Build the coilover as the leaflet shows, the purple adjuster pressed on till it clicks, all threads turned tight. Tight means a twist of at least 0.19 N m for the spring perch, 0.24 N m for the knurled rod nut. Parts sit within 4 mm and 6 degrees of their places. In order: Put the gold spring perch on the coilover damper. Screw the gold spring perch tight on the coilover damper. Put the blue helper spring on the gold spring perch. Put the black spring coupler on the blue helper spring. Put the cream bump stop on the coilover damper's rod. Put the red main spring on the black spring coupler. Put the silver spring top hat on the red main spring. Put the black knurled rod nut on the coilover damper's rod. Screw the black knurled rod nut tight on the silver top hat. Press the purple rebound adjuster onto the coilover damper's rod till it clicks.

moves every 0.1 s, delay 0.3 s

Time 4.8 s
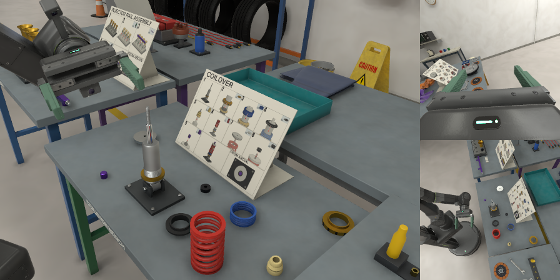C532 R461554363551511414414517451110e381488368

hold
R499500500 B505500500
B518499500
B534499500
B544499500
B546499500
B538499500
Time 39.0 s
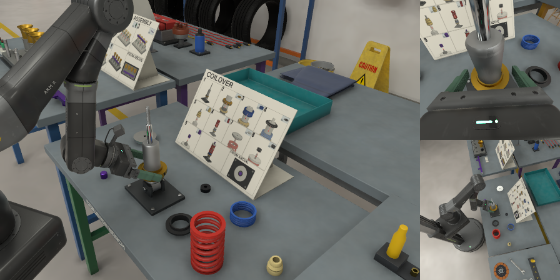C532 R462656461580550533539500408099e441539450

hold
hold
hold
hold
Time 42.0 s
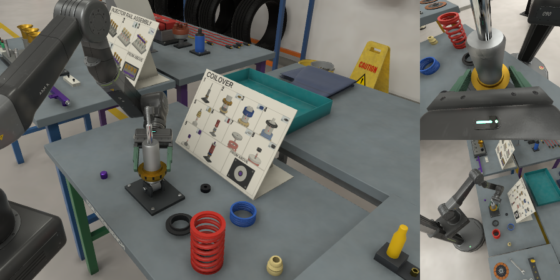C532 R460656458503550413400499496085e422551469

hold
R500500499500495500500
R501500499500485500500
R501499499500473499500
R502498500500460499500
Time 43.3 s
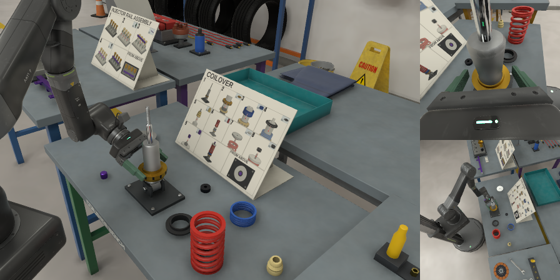C532 R462656459579549463458500409099e408538468

R500500501501467501500
R500500501501471501500
R500499501501481500500
R501499500501492500500
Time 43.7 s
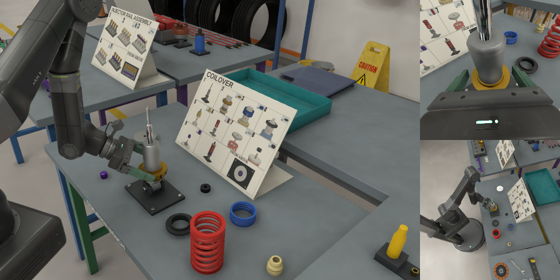C532 R462656461587549508510499401099e425537460

hold
hold
R500499500500500499471
hold
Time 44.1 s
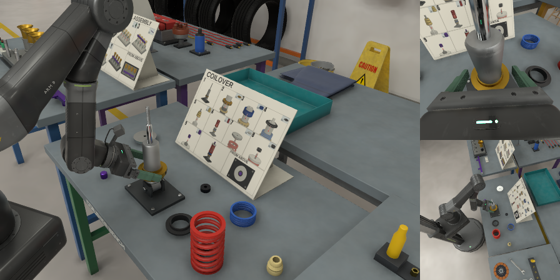C532 R462656461580550533538500408099e441539449

hold
hold
hold
hold
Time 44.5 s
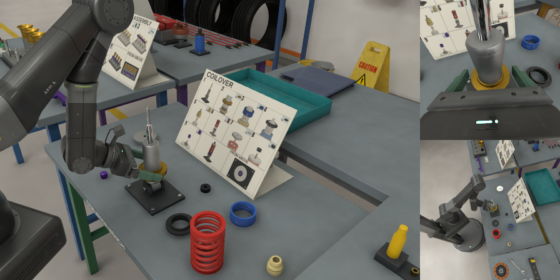C532 R462656461580550533539500408099e442540449

hold
R500499499500505500500
R500499498500514500500
R501499497500523500500
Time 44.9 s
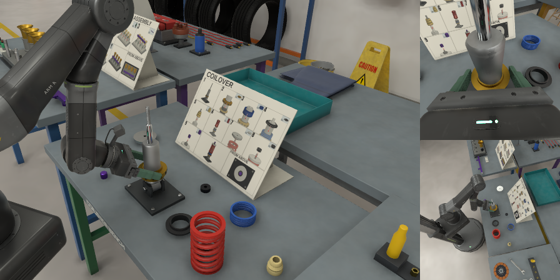C532 R462656461580550533539500408085e442540449

R501499497500530500500
R500499496500534499500
R500499496501535499500
R499499496501535500500
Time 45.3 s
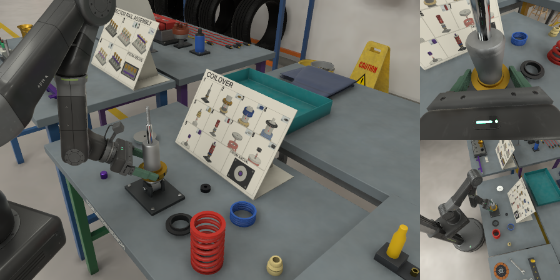C532 R462656461586550512514500401085e431538457

R499499496501537500500
R499499496501539499500
R499499496501540499500
R498499496501541499500
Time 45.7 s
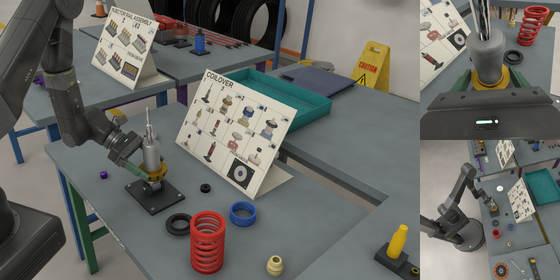C532 R462656460582550471466499406085e410537467

R498499497501541499500
R498499497500541499500
R498499498500534499500
R499499498500525499500
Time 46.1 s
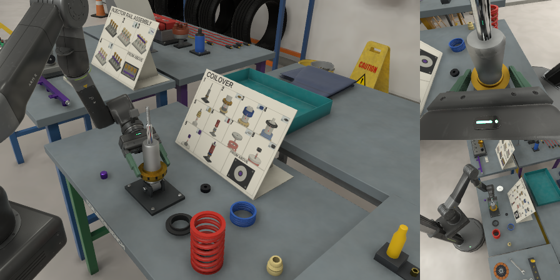C532 R461656458549550429418499443085e410543470

R500499499500514499500
R500499499500505499500
hold
hold
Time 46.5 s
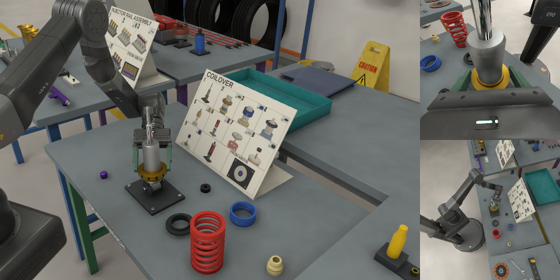C532 R460656458505550414400499494085e421551470

R500499499500500499514
hold
hold
hold
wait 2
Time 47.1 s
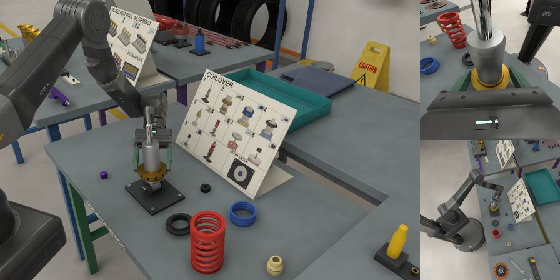C532 R460656458503550413400499496086e422551470

R500500499500496499500
R501500500500486500500
R501499500500474500500
R502498500500461499500
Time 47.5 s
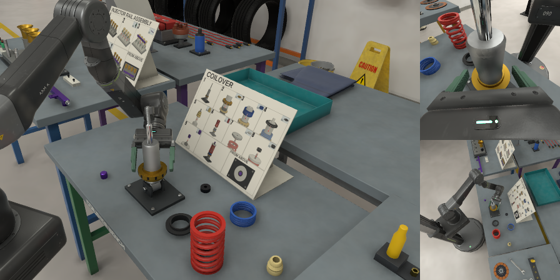C532 R460656458504550413400500495099e422551470

R503498501500453499500
R503499502500451500500
R503499503500453500500
R502500503500458501500
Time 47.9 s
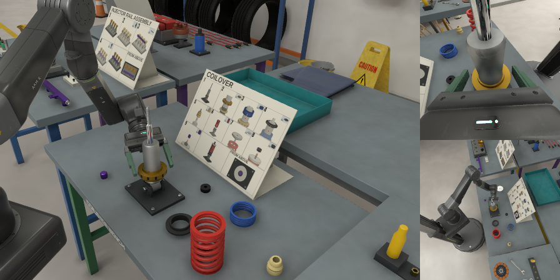C532 R461656458536549421409500459099e414546471

R501500502500462501500
R501500502501464500500
R501500502501465500500
R501500502500465501500
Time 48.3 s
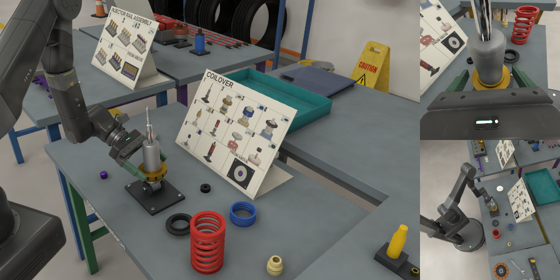C532 R462656460581549467463499407099e408538468

R500500502500467501500
R500500501501471500500
R500499501502479500500
R501499500501490500500
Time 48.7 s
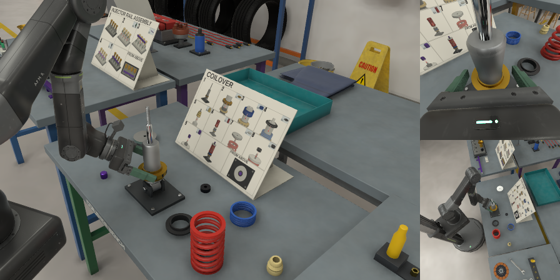C532 R462656461586550512515499401099e424537460

R501499500
hold
hold
R500499499501500500471
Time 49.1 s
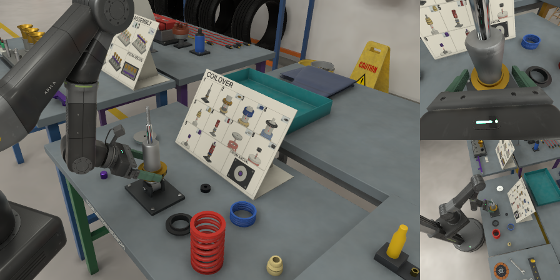C532 R462656461580550533539500408099e442540449

hold
hold
hold
hold
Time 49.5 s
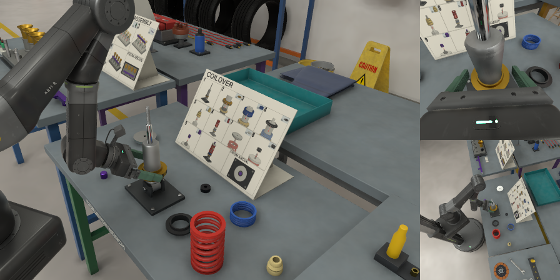C532 R462656461580550534539500408099e442540449

hold
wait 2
R500499499500505500500
R500499498500514500500
R501499497500523499500
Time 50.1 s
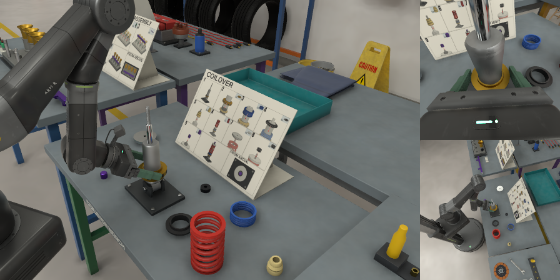C532 R462656461580550534539500408085e442540449

R501499497500530499500
R501499496500533500500
R500499496500534500500
R500499496500535500500
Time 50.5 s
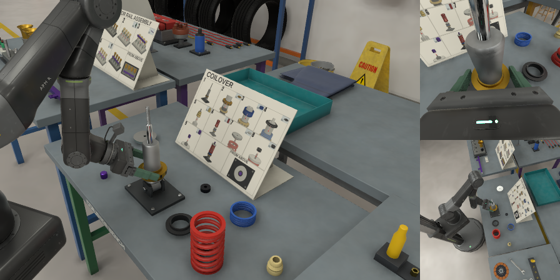C532 R462656461585550518520500402085e431538457

R500499496500537499500
R499499496500539499500
R499499496500541500500
R498499496501541500500
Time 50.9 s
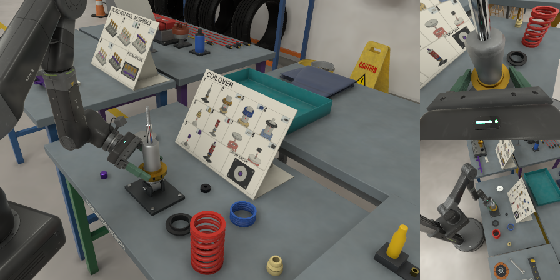C532 R462656460582550472468500405085e410537466

R498499497501541499500
R498499497500541499500
R498500498500535499500
R499500498500526499500
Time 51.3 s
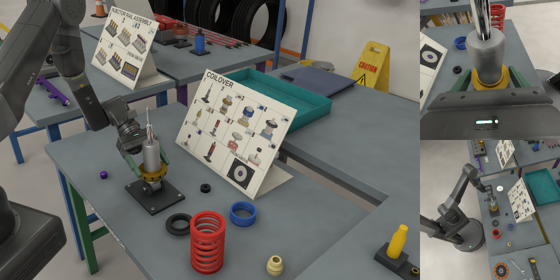C532 R461656458550550429419499442085e410543470

R500500499500515499500
hold
R500500499500501499500
hold
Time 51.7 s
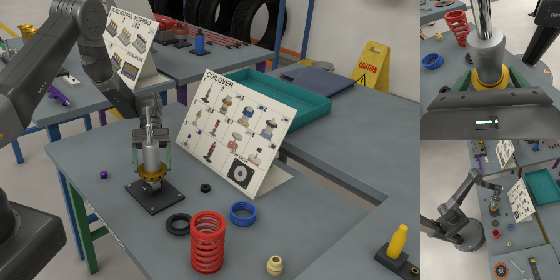C532 R460656458508550414400499491085e421551470

R500500499500500499514
hold
hold
hold
R500499499
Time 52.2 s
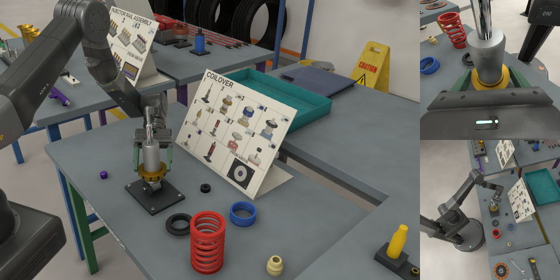C532 R460656458503550413400499496085e422552470

R501499499500493499500
R501499500500482500500
R501499500500468500500
R503499500500457499500
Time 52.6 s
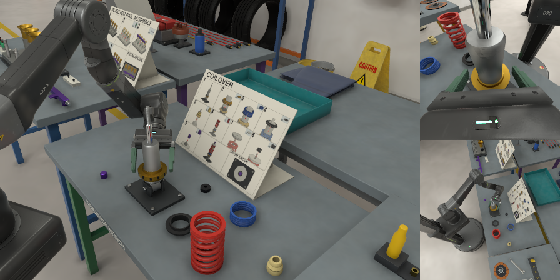C532 R460657458504550413400500496099e422552470

R503498501500452499500
R503498503500451500500
R502499503500454501500
R501500502500459501500
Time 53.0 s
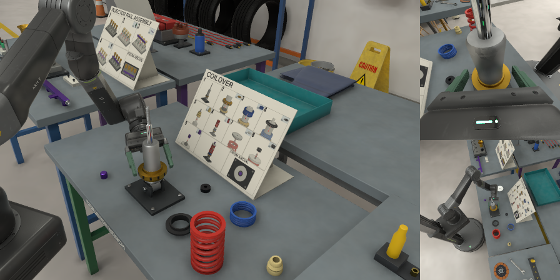C532 R461657458541549423412500453099e412546471

R501500502501463500500
R501500502501465500500
R501500502500465501500
R501500502500465501500
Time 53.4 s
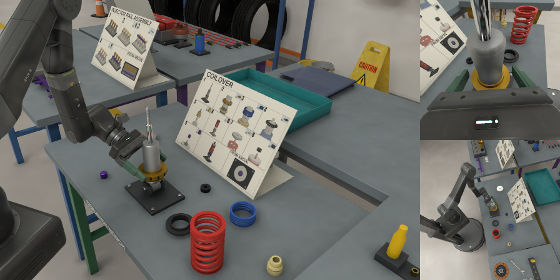C532 R462656459580549466462499408099e409538467

R500500501501468500500
R500500501501473500500
R500499501501484500500
R501499500501494500500
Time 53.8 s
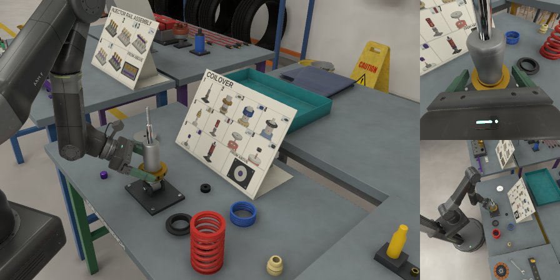C532 R462656461587550506507499400099e427538459

hold
hold
R500499500500500500471
hold
